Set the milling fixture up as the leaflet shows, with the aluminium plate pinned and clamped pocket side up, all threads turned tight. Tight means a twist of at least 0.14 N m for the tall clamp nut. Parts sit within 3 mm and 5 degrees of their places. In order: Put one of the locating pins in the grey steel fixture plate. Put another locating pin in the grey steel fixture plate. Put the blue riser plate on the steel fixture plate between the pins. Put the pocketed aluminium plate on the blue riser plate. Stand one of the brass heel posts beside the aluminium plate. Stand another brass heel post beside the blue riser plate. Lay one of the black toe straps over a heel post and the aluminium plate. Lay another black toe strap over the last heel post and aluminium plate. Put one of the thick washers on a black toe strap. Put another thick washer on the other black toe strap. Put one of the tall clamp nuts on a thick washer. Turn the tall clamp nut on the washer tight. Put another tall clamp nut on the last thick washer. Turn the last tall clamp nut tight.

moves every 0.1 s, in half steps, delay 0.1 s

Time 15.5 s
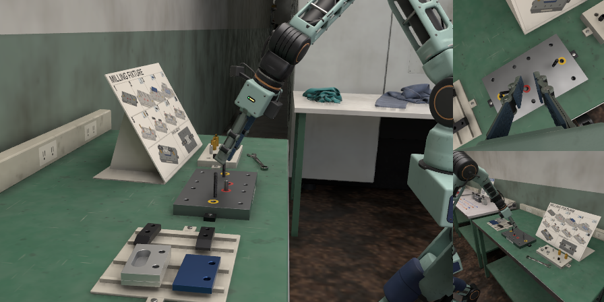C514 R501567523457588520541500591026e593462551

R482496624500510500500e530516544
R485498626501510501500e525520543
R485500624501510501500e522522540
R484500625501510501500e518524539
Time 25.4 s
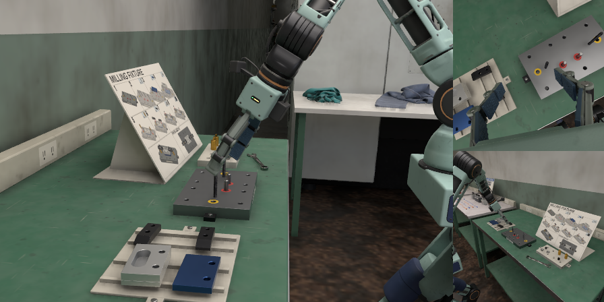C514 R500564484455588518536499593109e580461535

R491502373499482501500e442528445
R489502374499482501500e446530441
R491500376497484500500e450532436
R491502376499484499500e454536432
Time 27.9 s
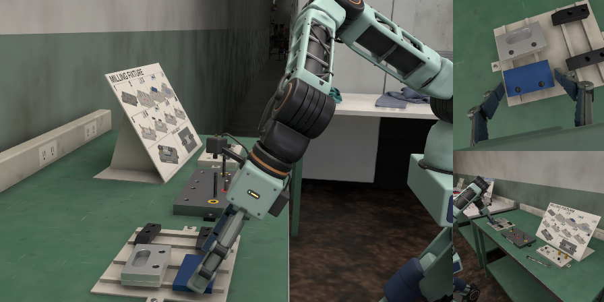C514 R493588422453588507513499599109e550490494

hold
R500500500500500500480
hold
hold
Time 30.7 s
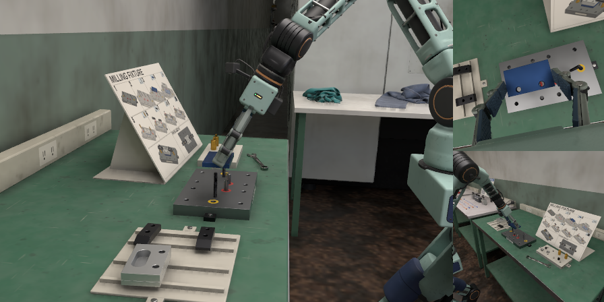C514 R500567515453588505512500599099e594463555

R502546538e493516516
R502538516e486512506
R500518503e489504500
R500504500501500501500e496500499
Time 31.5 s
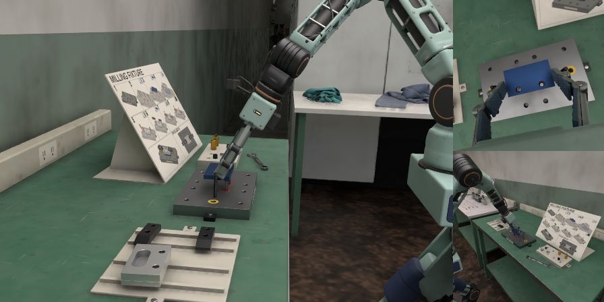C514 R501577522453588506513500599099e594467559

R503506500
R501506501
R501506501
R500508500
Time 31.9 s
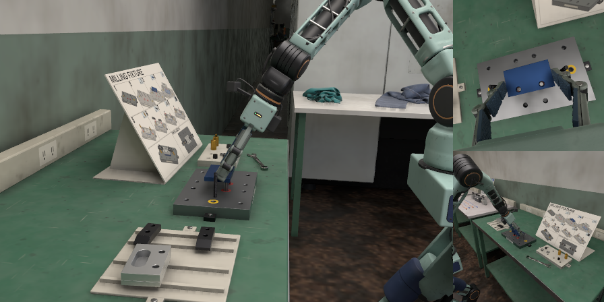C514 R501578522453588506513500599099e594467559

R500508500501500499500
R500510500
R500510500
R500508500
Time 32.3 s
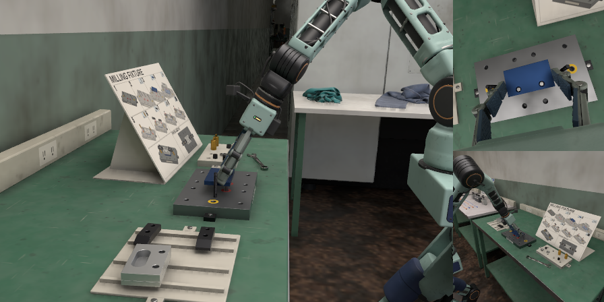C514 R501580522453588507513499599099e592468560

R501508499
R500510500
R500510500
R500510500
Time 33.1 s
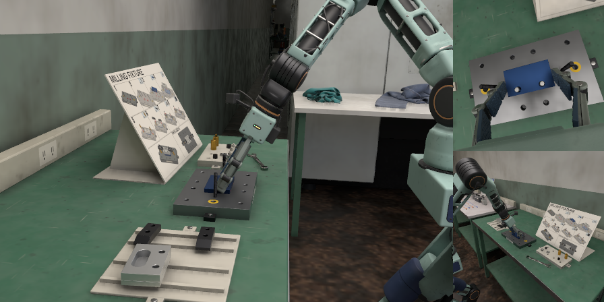C514 R501585522453588507512499599099e589470560

hold
R500500500500500500500
hold
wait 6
R500500500500500500510
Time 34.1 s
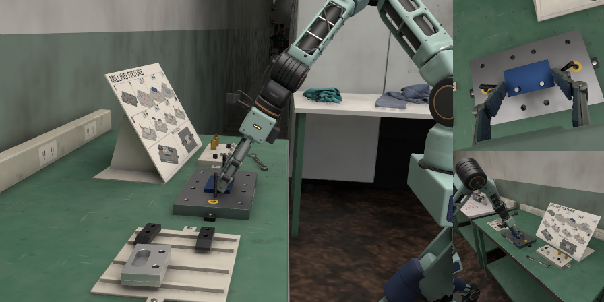C514 R501585522453588506512500599099e590470560

hold
hold
hold
hold
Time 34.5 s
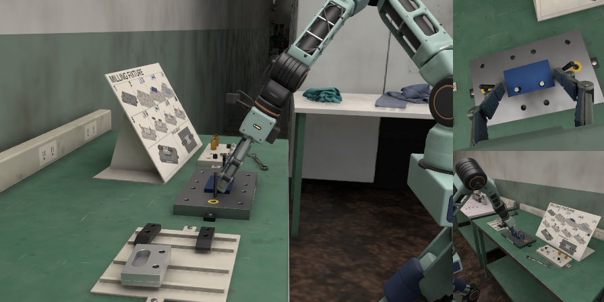C514 R501585522453588506512500599109e590470560

R500490500
R500474500
R500450494503500500500
R495426485e531470482
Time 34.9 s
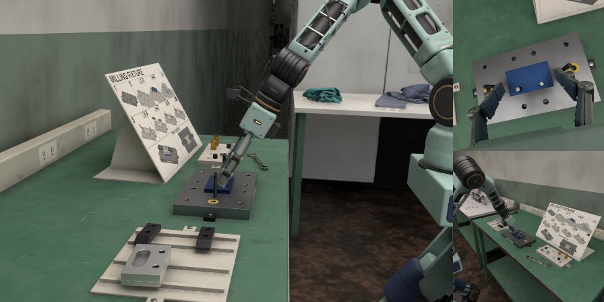C514 R501581522453588506513500599109e591468560

R487430455500500500500
R478454419499498501500
R470478395
R470492389500498500500e432510452
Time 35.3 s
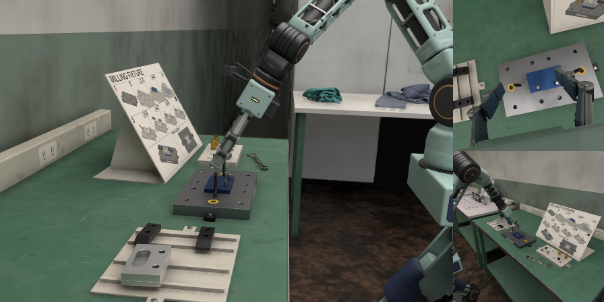C514 R498569512452588506512500599109e592463554

R470498389500496500500e429518452
R470500389500496503500e432520447
R470500389e433524442
R468498385499498501500e435526438
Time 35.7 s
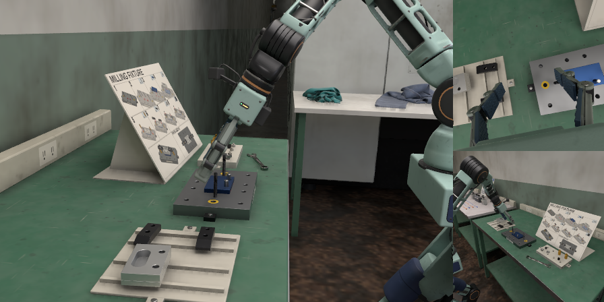C514 R491568485452587506510499599109e577467542

R470500389499498501500e440528435
R470500389500496503500e444532431
R470498386e448536426
R468498385499496501500e451538421
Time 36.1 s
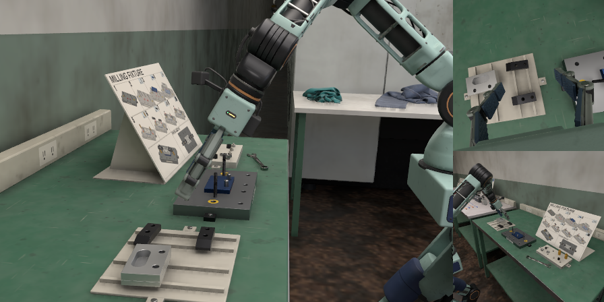C514 R484568460451587505508498600109e563473527

R467502386497496503500e457540418
R469506388e462546415
R473520400e468548420
R478538421e473548433
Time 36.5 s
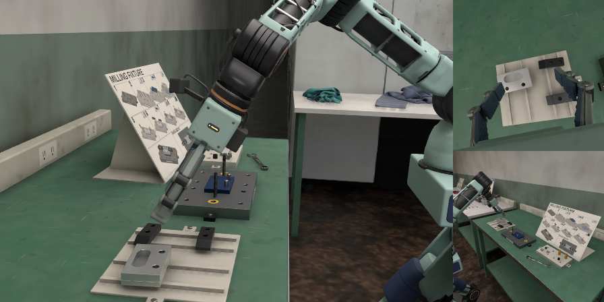C514 R477569435451587504507499600109e553483509

R484546450e480540454
R491542478e490526479
R497526494e496512496
Re497504503
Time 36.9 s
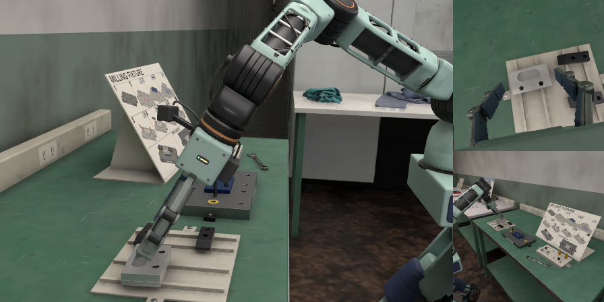C514 R474578426451587504507499600109e548492497

R500500500
hold
hold
R500508500
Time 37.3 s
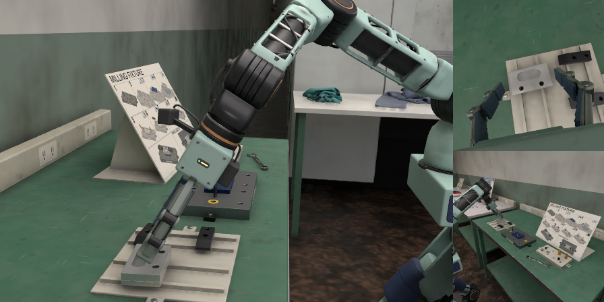C514 R474578426450587504506499600109e548492498

R501518501
R501530501501500501500
R499536501
R499532501
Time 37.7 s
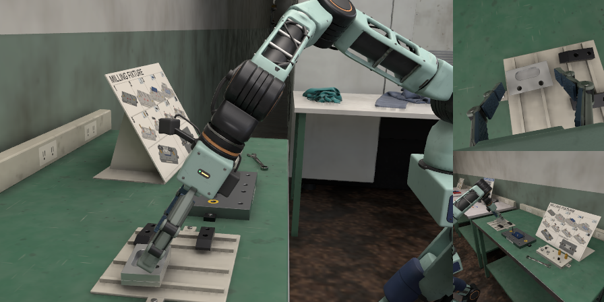C514 R474583426450586504506499600109e548494497

R500524500
R500514500
R500506500
hold
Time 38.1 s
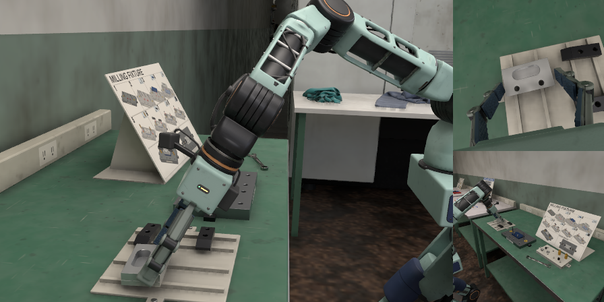C514 R474588426449586504506499600109e547496496

hold
R501500499500500500480
hold
R501500499
hold
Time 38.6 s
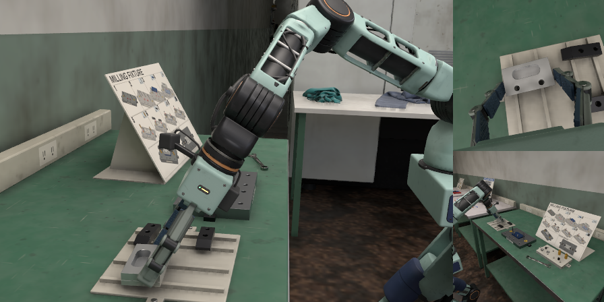C514 R474588426449586504506499600101e547496496

hold
hold
hold
hold
R500480500
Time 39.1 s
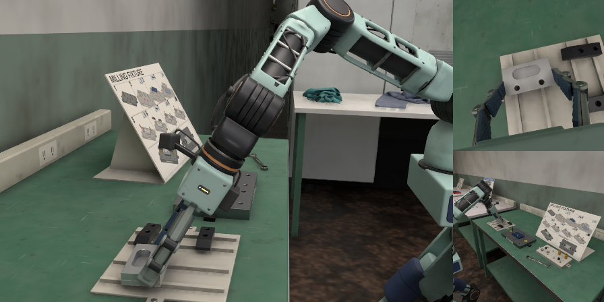C514 R474588426449586504506499600100e547496496

R501456501
R502426507e513470518
R506410520e518460531
R516420550
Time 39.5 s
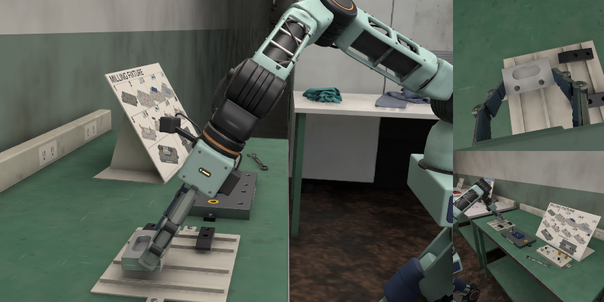C514 R474579426449586504506499600100e548492498

R524436583
R527466605500502500500
R529490612e539454587
R530500614501504499500e543462585
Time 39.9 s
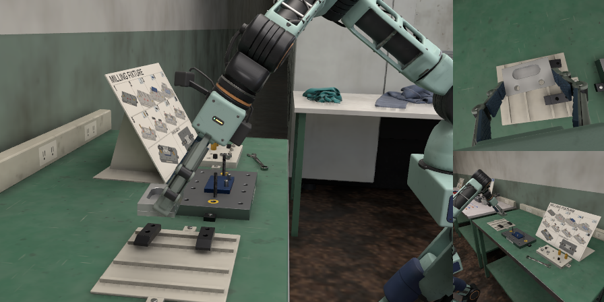C514 R479565443449586504507500600100e556479513

R533500619e552462582
R534500618500504497500
R532500615
R532500618501504499500e567468566
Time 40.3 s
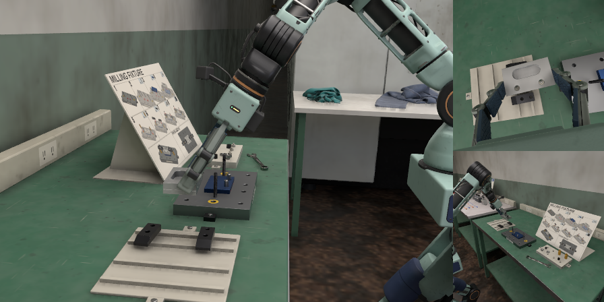C514 R486565468450586505509500600100e567470531

R533500616e568474562
R532500615501504499500e571476556
R532500615e574480553
R532500615500502500500e574486550
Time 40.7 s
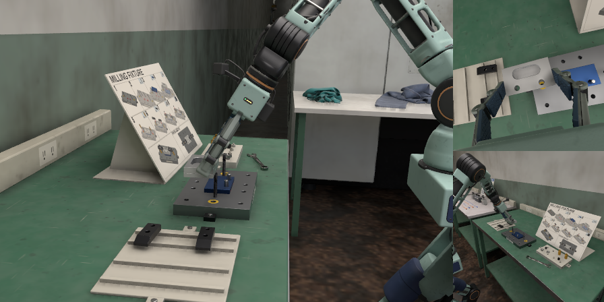C514 R493566493450587506511500599100e583464545

R530506614500502500500
R525526593
R519546570501502499500
R511548538
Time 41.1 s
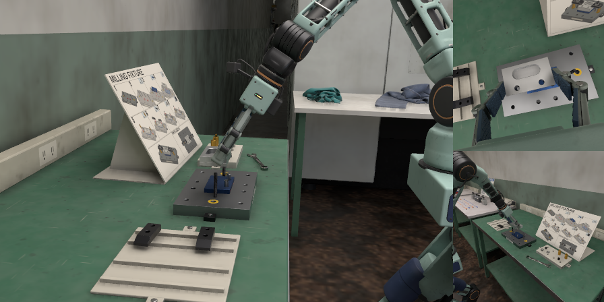C514 R500568517450587505512501599100e597462555

R506536514
R503520503
hold
R500498500
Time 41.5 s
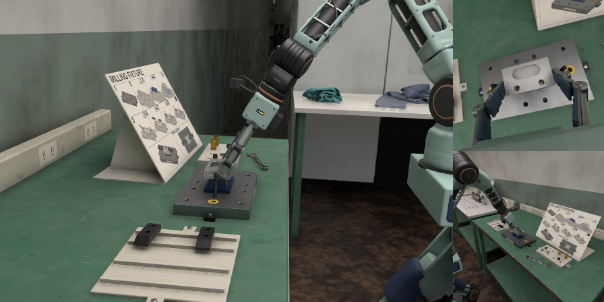C514 R502576522451587506512500599100e596464557

hold
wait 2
R501500499e500504506
R501504499
R501506501
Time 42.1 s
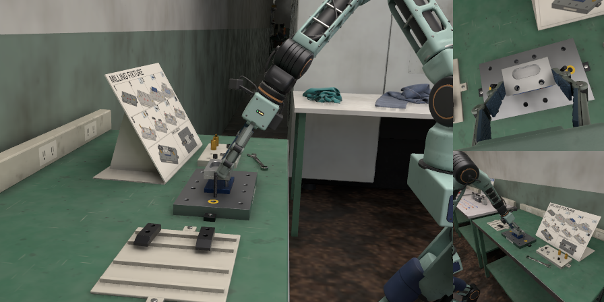C514 R501576522451587506512500599100e595465557

R500504500
R501506499
R501508499
R501508501
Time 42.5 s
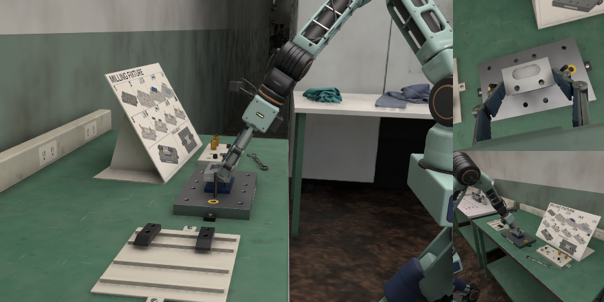C514 R502578522451587506512500599100e594465558

R501508501
R500508500
R499508499
R500508500
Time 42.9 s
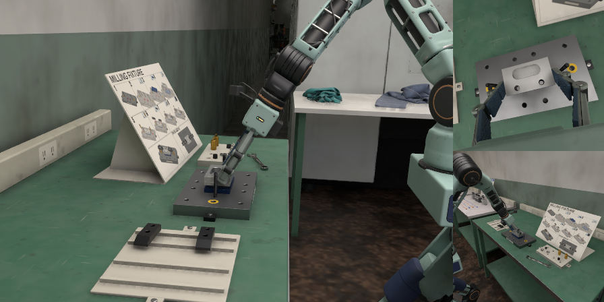C514 R502580522451587506512500599100e593466558

R501508501
R500506500
R500504500
hold
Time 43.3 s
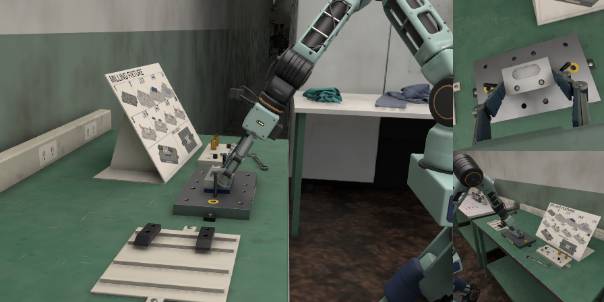C514 R502582522450587507512499599100e592467558

hold
R500500500500500500500
hold
hold
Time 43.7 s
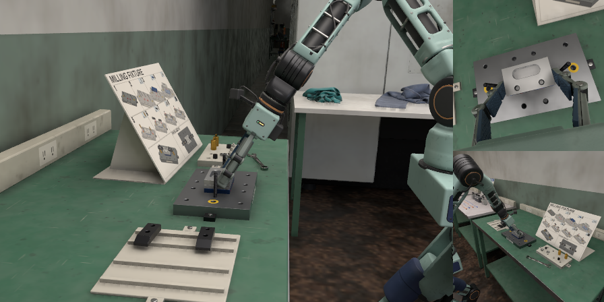C514 R502582522450586507512499599100e592467558

hold
R500498500
hold
hold
hold
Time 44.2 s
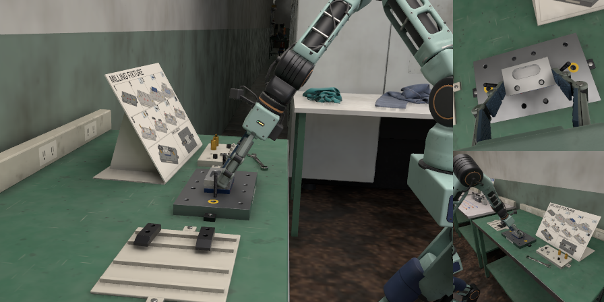C514 R502582522450586507512499599100e592467558

R500500500500500500510
R500500500500500500508
hold
hold
R500496500
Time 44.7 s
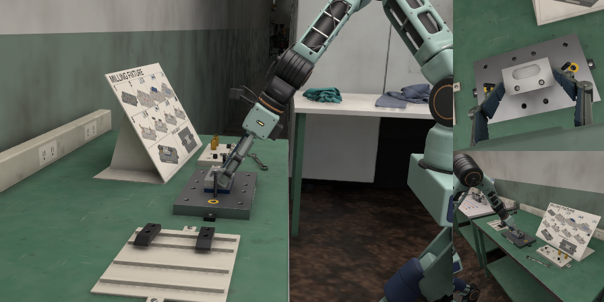C514 R502582522450586507512499599108e592467558

R500482500
R500464500
R500448500
R501444499
